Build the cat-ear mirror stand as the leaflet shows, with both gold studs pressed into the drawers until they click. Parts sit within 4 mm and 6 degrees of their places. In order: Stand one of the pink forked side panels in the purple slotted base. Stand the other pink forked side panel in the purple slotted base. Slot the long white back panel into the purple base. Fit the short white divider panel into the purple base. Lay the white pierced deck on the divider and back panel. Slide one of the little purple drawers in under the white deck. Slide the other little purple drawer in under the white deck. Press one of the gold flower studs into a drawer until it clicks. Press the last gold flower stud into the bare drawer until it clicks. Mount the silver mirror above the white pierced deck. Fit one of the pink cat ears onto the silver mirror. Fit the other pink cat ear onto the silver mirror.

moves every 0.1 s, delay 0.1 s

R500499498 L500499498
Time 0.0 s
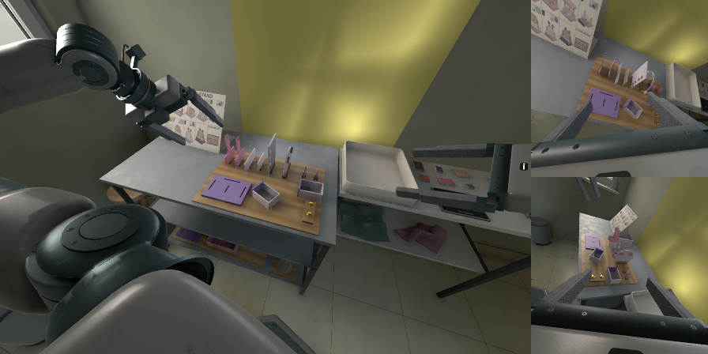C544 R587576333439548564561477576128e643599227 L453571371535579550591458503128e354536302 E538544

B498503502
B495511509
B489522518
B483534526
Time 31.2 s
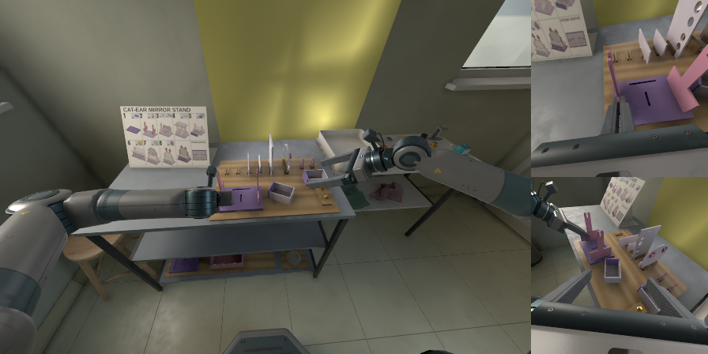C542 R545608371433562542553500585128e653574286 L457638372495571571600500507004e376588313 E497542

L499504499
hold
hold
hold
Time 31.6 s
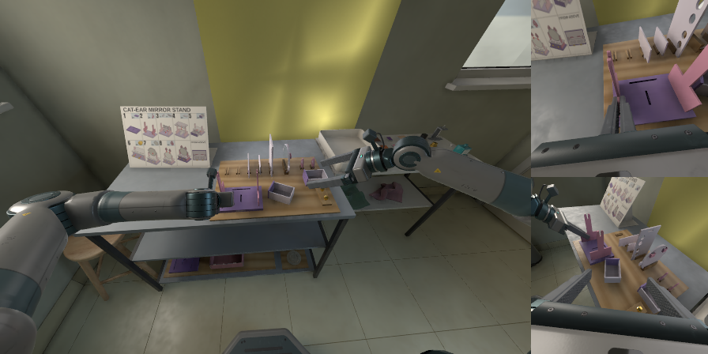C542 R545608371433562542553500585128e653574286 L457639372495571571600500507004e376588313 E497542

L500500499500500500520
hold
hold
hold
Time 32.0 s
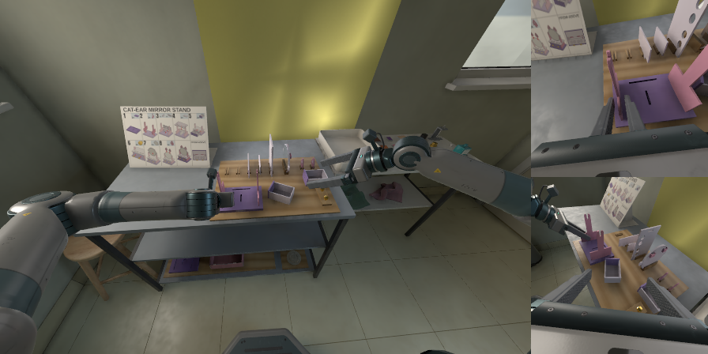C542 R545608371433562542553500585128e653574286 L457639372495571571600500507024e376589313 E497542

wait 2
R488499505500504500460 L500489495
R476499511499509499460 L500477490
R460500519498516499460 L500461484
R448499526498521498460 L498451480500501500516
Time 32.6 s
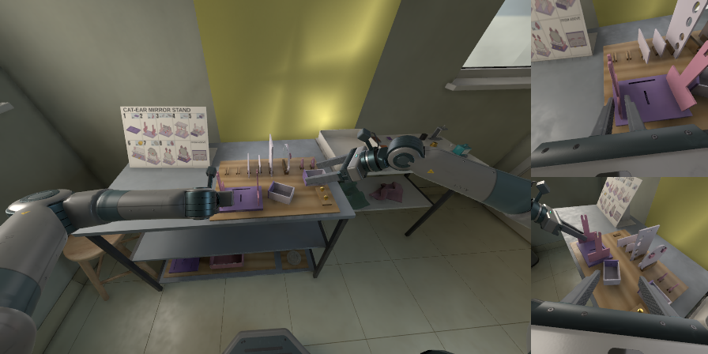C542 R541608373436562545557500582080e651575289 L457635370495571571600500507024e376587313 E497542

R441498530498524498460 L490449478500509500500
R438497532498526499473 L481452479501517500500
R437496532498527499500 L470462480501527499500
R436496532498527499500 L464470481501533499500
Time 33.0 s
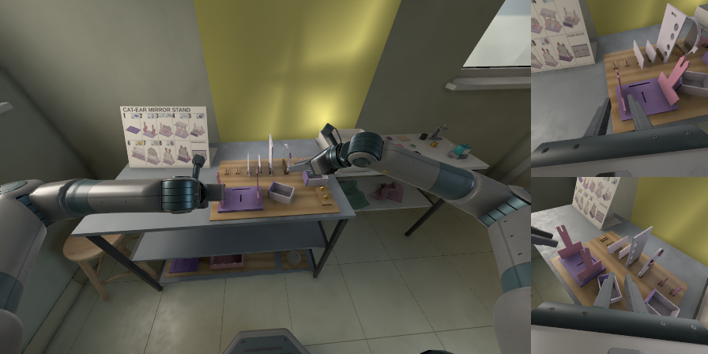C542 R522608384452566558578502563024e630584313 L452619363505570571600500492040e364576307 E497542

R436497532498527498500 L461475483501536499500
R437498531498527498500 L462478484502535499500
R438499530498527498500e397501548 L468480487502530498500
R439501530498527498500e396496540 L475483490502524498500
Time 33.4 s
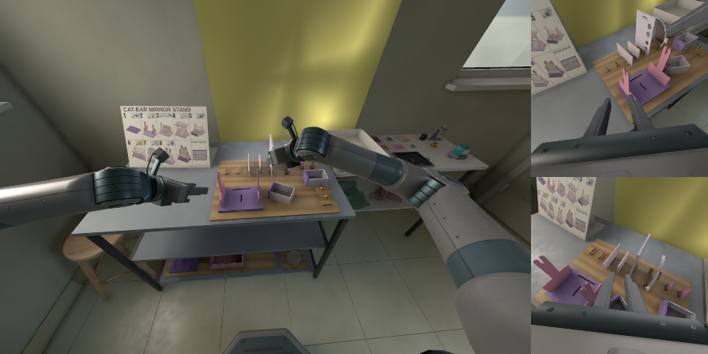C542 R502608395471568567592501538024e601587332 L441613359531570564590500457040e344565280 E497542

R442507531497526498500 L483487493502517498500
R448518533497524498500 L489491495502511499500
R460532533498518499500
R473544532498513499500
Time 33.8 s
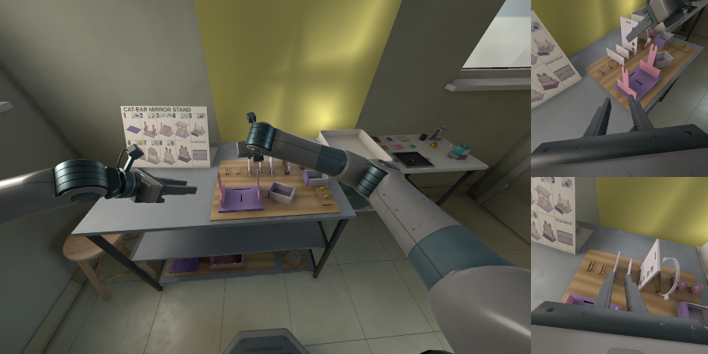C542 R485612405491571570599501513024e572586340 L437610357542568560582500443040e339562268 E497542

R487547527 L501498499500501500500
R496543521
R500532514
R501522508 L501499499
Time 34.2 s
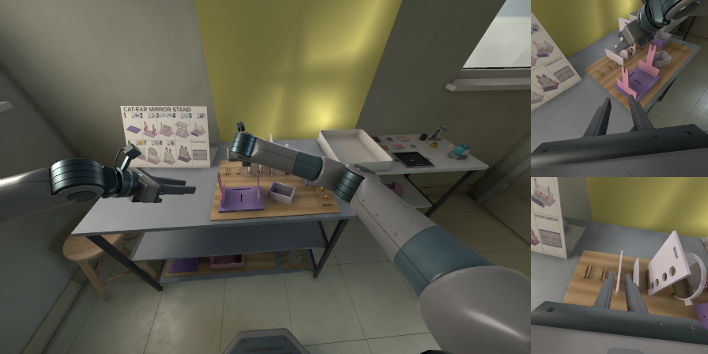C542 R482626413496572570600500506024e564592339 L437609357542568560582500443040e339562268 E497542

hold
hold
hold
hold
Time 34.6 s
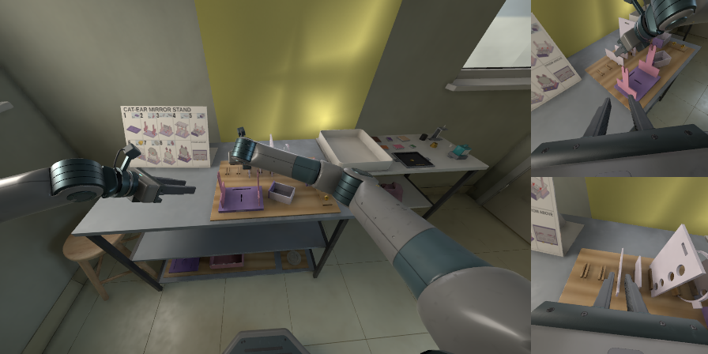C542 R481628414495571570600500507024e564593339 L436609357542568560582500443040e339562268 E497542

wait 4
R502499499 L503499499
hold
L503499499
hold
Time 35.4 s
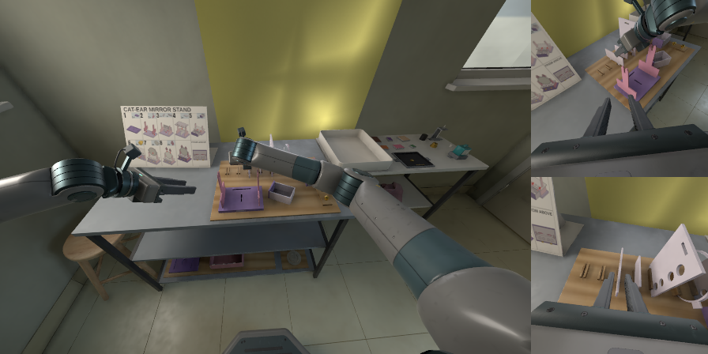C542 R482629414495572570600500507024e564593338 L437609357542568560582499443040e339562268 E497542

hold
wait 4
R501509505499500500500e498492503
R500520511e496492503
R500527516
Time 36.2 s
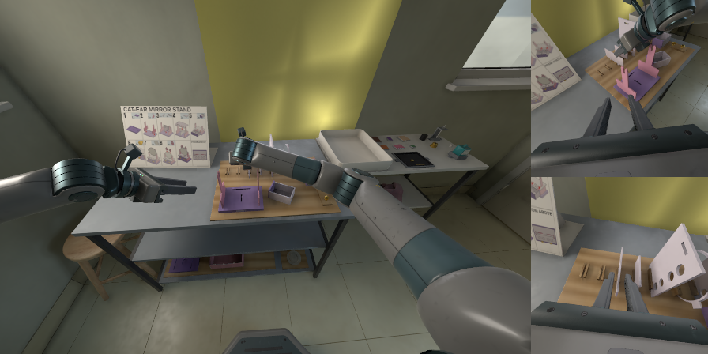C542 R482630415495572569600500507024e564592339 L437609357542568560582500443040e339562268 E497542

R500529516
R500523513500500500500
R500517509
hold
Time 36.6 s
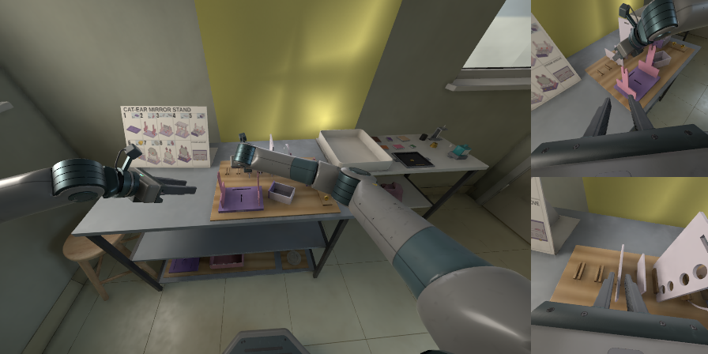C542 R481639420496572569600500506024e562593338 L437610357542568560582500443040e339562268 E497542

hold
R501500500
hold
R501499499500500500476
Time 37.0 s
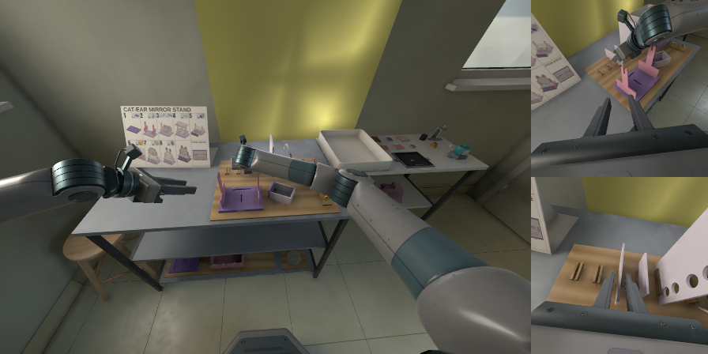C542 R481640421496572569600500507024e562594338 L437610357542568560582500443040e339562268 E497542

hold
R501499499
hold
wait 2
R501487499
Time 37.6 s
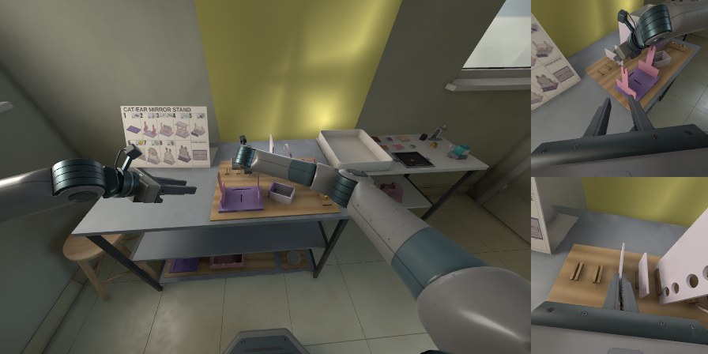C542 R481640421496572569600500507004e562594338 L437610357542568560582500443040e339562268 E497542

R501474499500499500500
R500457495500493500500
R499449491500486500500
R498457484500476500500
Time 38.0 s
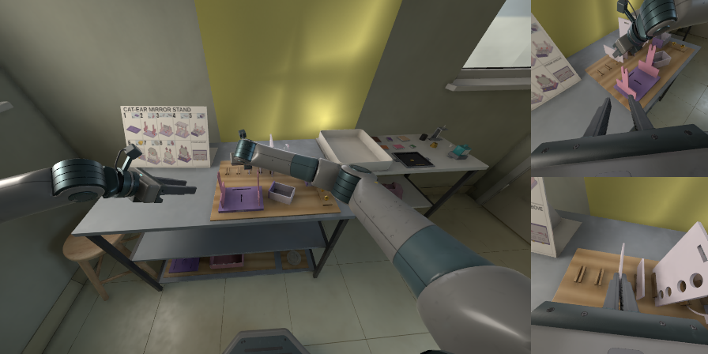C542 R481631420492572569599499512004e565589340 L437610357542568560582499443040e339562268 E497542

R497470479500468501500
R497485475500463501500
R497493473500460501500
R496497471500459501500
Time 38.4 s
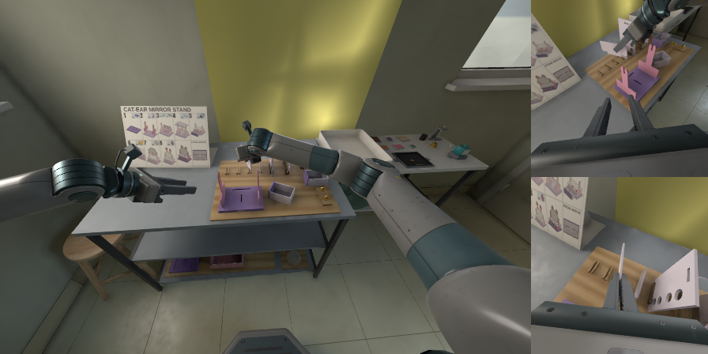C542 R480624413468572561589499547004e579585339 L437610357542568560582500443040e339562268 E497542

R496499470500459501500
R497499470500459501500
R498500470500459501500
R499500470500459501500
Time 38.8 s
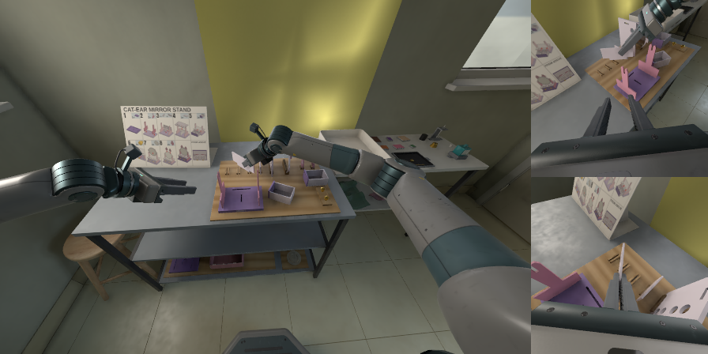C542 R478624404445573541560500580004e591583337 L437610357542568560582500443040e339562268 E497542

R500501469499459501500
R501502469500460501500
R501502470500462501500
R501501473500467502500
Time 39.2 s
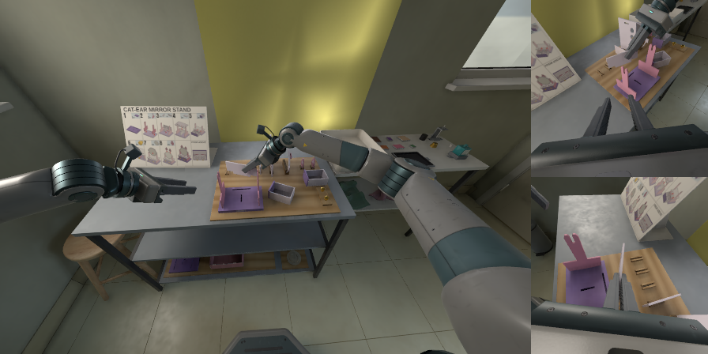C542 R478625395433573514521500598004e593583336 L437610357542568560582500443040e339562268 E497542

R501500478500473501500
R501500484500481501500
R501500489500487500500
R501500493
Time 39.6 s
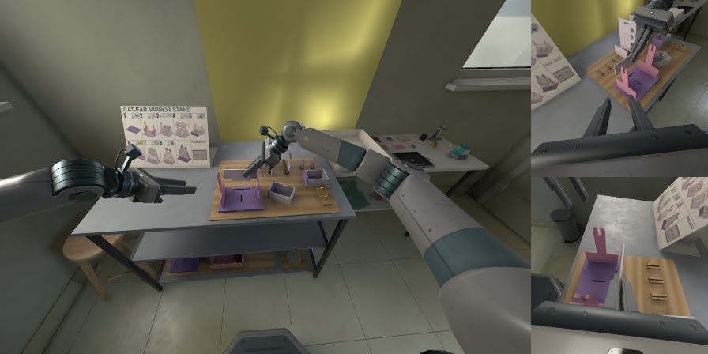C542 R478625389431572497497501600004e590585336 L437610357542568560582500443040e339562268 E497542

hold
hold
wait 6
R499500499501500500500
hold
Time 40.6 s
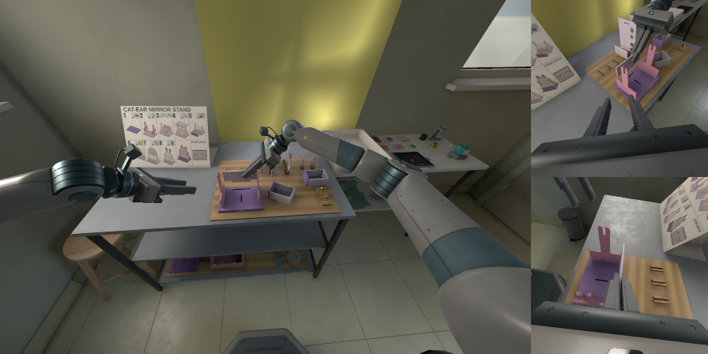C542 R478626389431572495494501600004e589585337 L437610357542568560582500443040e339562268 E497542

hold
R500500499
R500502499
R501504499
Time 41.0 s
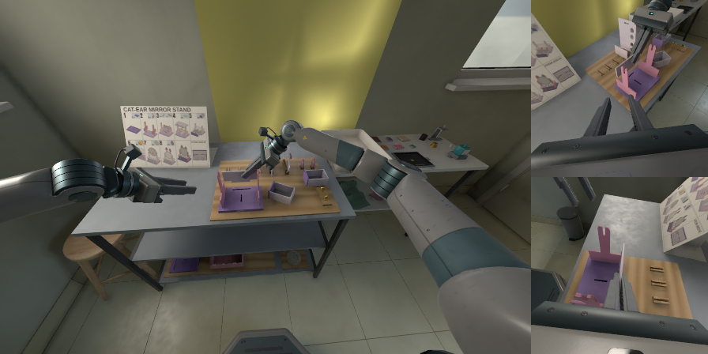C542 R478626389431572495494500600004e589585337 L437610357542568560582500443040e339562268 E497542

R501506499
R501506499
R501507499
R501507499
